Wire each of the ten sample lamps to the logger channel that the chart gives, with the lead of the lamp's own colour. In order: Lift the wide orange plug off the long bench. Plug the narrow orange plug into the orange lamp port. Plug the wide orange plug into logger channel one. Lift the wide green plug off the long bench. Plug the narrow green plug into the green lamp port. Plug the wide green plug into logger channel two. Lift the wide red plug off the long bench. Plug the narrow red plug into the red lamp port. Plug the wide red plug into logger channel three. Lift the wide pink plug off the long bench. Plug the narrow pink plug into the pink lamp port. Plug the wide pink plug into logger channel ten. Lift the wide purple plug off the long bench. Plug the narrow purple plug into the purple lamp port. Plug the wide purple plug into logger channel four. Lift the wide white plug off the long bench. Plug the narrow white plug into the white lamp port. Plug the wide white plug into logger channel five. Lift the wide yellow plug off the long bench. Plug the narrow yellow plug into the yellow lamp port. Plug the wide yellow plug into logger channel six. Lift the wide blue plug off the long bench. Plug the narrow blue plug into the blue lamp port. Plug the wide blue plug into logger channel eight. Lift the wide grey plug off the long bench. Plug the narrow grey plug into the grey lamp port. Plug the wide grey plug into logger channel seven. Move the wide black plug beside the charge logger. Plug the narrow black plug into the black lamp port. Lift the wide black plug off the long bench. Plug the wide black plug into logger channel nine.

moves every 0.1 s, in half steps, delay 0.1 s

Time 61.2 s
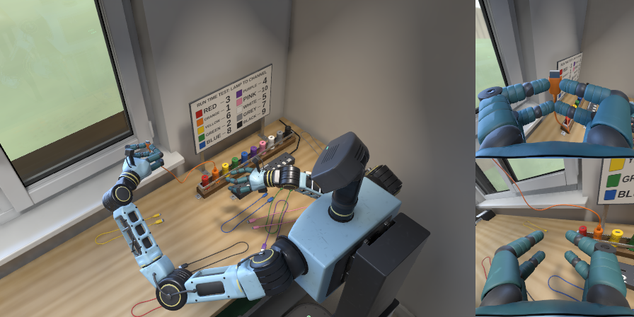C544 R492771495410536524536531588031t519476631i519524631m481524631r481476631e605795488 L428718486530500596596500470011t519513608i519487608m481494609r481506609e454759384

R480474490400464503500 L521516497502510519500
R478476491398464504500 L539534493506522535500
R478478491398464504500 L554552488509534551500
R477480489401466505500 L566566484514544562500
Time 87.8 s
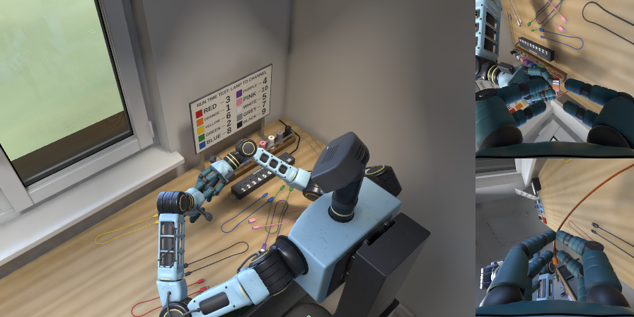C544 R465765478427538442541591508000t519495630i519508630m481510632r481490632e571778491 L469758461528574561444565448023t519519609i519481609m481480609r481520609e458762366

R502500499 L514524520
L508514512
hold
hold
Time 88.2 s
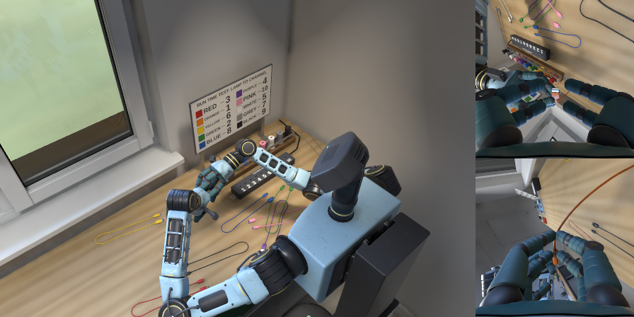C544 R465765478428538442541591508000t519495630i519508630m481510632r481490632e571778491 L471762464524576561443561446023t519519609i519481609m481480609r481520609e457763368

L504500500
hold
hold
L504504503499500498500
L505508506498500496500
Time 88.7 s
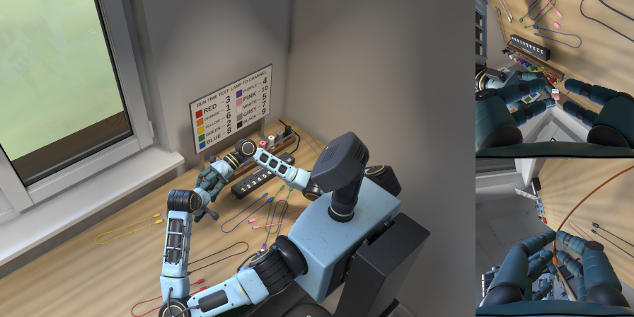C544 R465765478428538442541591508000t519495630i519508630m481510632r481490632e571778491 L471762464524576561443562446023t519519609i519481609m481480609r481520609e458764368

L509518514495500494500
L511524519494502492500
L512526521494502492500
L511524519
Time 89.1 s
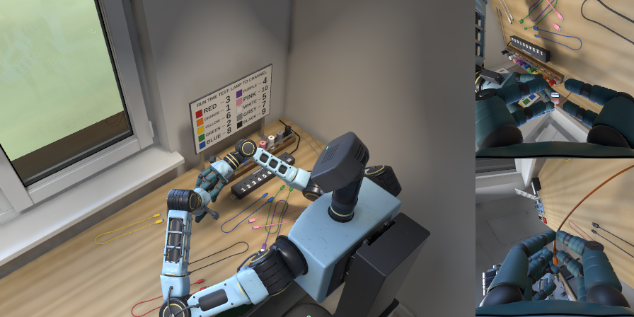C544 R465765478428538442541591508000t519495630i519508630m481510632r481490632e571778491 L472765466526576559444562445023t519519609i519481609m481480609r481520609e458765370

L510518515
L509514509
hold
hold
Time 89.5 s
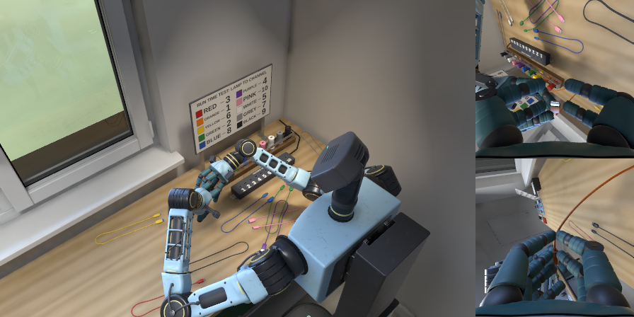C544 R465765478428538442541591508000t519495630i519508630m481510632r481490632e571778491 L473768468529577558446563444023t519519609i519481609m481480609r481520609e458766372

hold
Lt500495500i500505500m500505500r500495500
hold
Lt500495500i500505500m500505500r500495500
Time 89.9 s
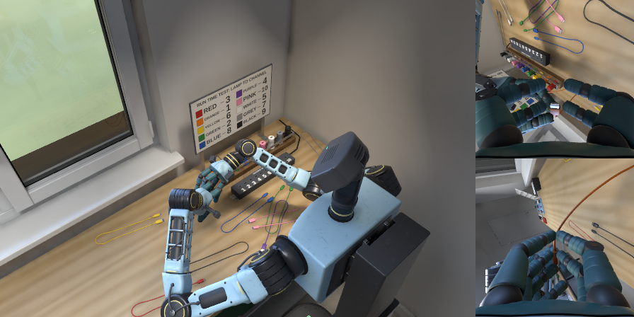C544 R465765478428538442541591508000t519495630i519508630m481510632r481490632e571778491 L473769469529576558446563444019t519517609i519482609m481482609r481518609e458767372

Lt500495500i500505500m500505500r500495500
Lt500495500i500505500m500505500r500495500
Lt500495500i500505500m500500499r500500499
Lt500495500i500505500m500499499
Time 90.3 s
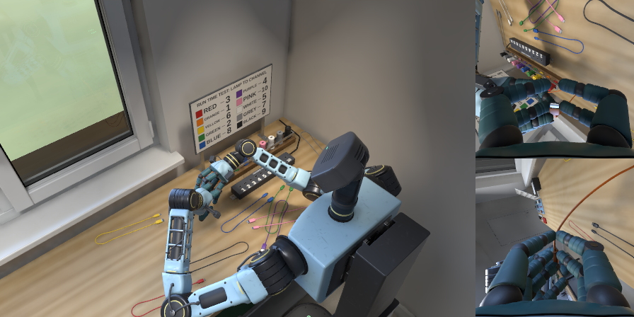C544 R465765478428538442541591508000t519495630i519508630m481510632r481490632e571778491 L473769469529576558446563444007t519511609i519488609m481486610r481514610e458767372

Lt500495500i500505500m500499499
Lt500495500i500505500
Lt500500499i500501499m500502499r500498499
Lt500499498i500503497m500505498r500495498
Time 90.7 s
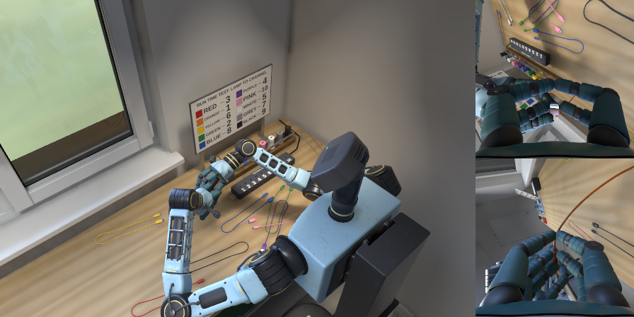C544 R465765478428538442541591508000t519495630i519508630m481510632r481490632e571778491 L473769469529577558446563444000t519506610i519493610m481485609r481515609e458767372

Lt500501499i500501498m500503499r500497499
Lt500499499i500502498m500504498r500496498
Lt500500499i500500499m500502499r500498499
hold
hold
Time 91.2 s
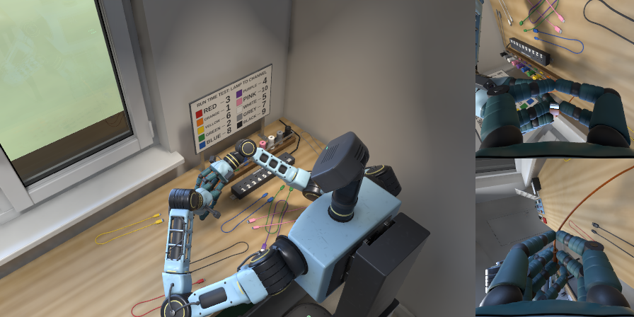C544 R465765478428538442541591508000t519495630i519508630m481510632r481490632e571778491 L473769469529576558446563444000t519507608i519493608m481486609r481514609e458767372

Rt500500499i500498499m500495498r500506498 Lt500499500i500502499m500503498r500497498
Rt500494501i500503500m500500499r500500499 Lt500497499i500505497m500506496r500493496
Rt500487500i500509500m500506499r500494499 Lt500496498i500506496m500508495r500492495
Rt500486501i500511501m500508500r500493500 Lt500498498i500504497m500506496r500494496
Rm500508500r500493500 Lt500501500i500499500m500501499r500499499
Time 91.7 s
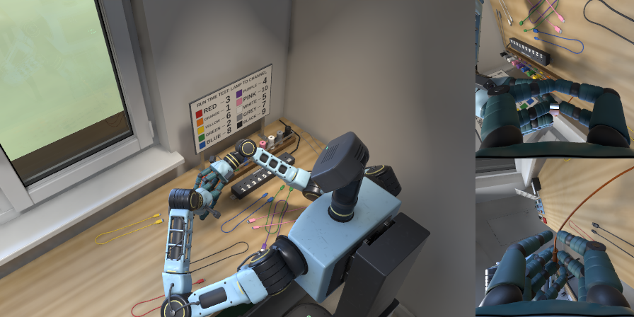C544 R465765478428538442541591508009t519487631i519513630m481512631r481487631e571778491 L473769469529576558446563444000t519506608i519494607m481487608r481513609e458767372

Rt500496500m500504500 Lm500501499
Ri500502500r500498500
Lm500502499r500498499
Rt500501500 Lt500498499i500503498m500505497r500495497
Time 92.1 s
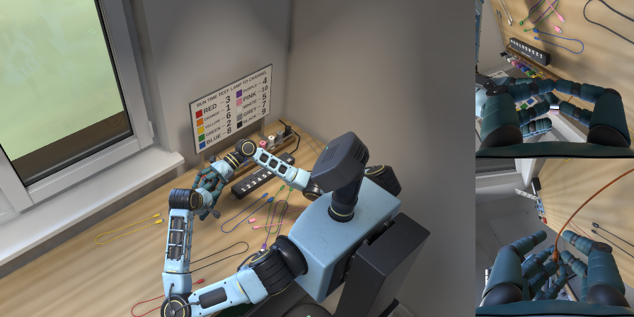C544 R465765478428538442541591508022t519481631i519519631m481518631r481482631e571778491 L473769469529576558446563444000t519507608i519493608m481486609r481514609e458767372

Ri500499500 Lt500496498i500506496m500508495r500492495
hold
Lt500499500i500501499m500503498r500497498
Lt500501500i500499500m500501499r500499499
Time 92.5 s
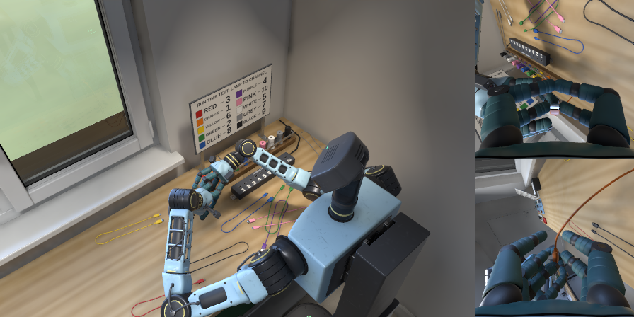C544 R465765478428538442541591508021t519482631i519519631m481518631r481482631e571778491 L473769469529576558446563444000t519506607i519494607m481487608r481514608e458767372

Lt500501500
Lr500498499
Li500501500m500502499
Lt500498499i500504498m500505497r500495497
R507496501t500495500i500505500m500506500r500495500 Lt500496497i500506496m500508495r500492495
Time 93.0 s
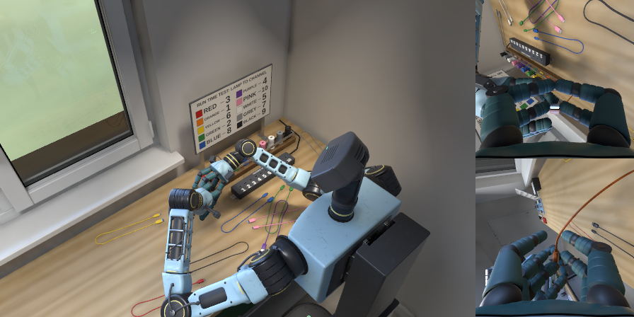C544 R465765478428538442541591508020t519482631i519518631m481518631r481482631e571778491 L473769469529576558446563444000t519507608i519493608m481486608r481514609e458767372

R512494506
R522488514 Lt500499500i500501500m500503499r500497499
R533482524 Lt500501501i500499501m500501500r500498499
R540480532498500505500 L503498501501500497500
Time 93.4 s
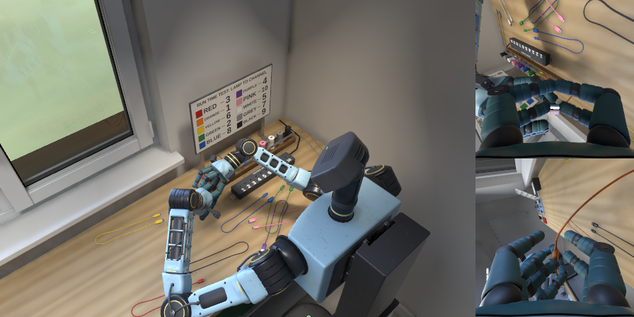C544 R466764479428538442541591508029t519477631i519522631m481523631r481478632e572779492 L473769469529576558446563444000t519506607i519494607m481487608r481514608e458767372

R538482533491500513500 L502496499505500491500
R525490526482502526500 L501492497512502479500
R509502514469502541500 L498486496522502463500t500498499i500503498m500505497r500495497
R492510502465504548500 L497482495532504450500t500496497i500506496m500508495r500492495
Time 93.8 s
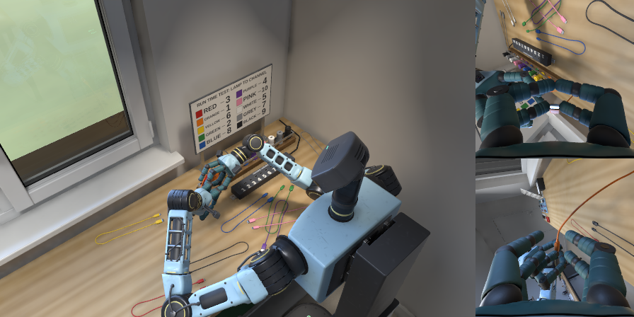C544 R471762484425531441536593505030t519477631i519523631m481524631r481477632e575781493 L473768469532574559448566446000t519507608i519493608m481486609r481514609e459767371

R481512493465504548500 L495478494537504443500
R477510489473504537500 L492476493540504439500t500499500i500501499m500503498r500497498
R479506488 L490476494542504438500t500501501i500499500m500501499r500499499
R486502489 L490478494540504439500
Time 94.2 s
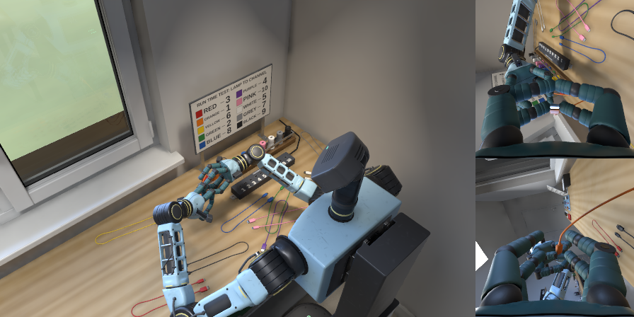C544 R469762483420502439512598487030t519477631i519523631m481524631r481477632e577788483 L473765468552551569469586460000t519506607i519494607m481487608r481514609e464774366

L492478493540504439500r500498499
R500498496499500503500 L492482493534504446500
L495484494527502459500t500498498i500503498m500505497r500495497
R502498499 L497490495518502472500t500496497i500506496m500508495r500492495
